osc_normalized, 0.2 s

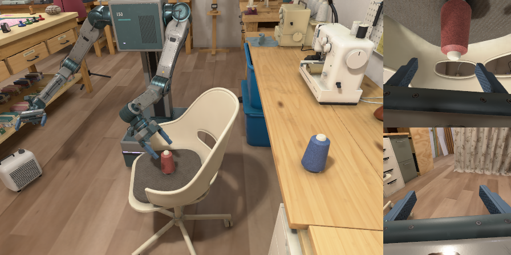R 574 -513 595, 91 41 -7, 41 -91 2, 110. L 718 227 602, 24 66 -71, -94 34 0, 100. Camera 1533 484 1275, -82 -13 -56, -12 99 -4

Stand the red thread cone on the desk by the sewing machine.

[0.000, 0.000, 0.000, 0.000, 0.000, 0.000, -1.00, -0.008, 0.024, -0.077, 0.000, 0.000, 0.000, -0.81]
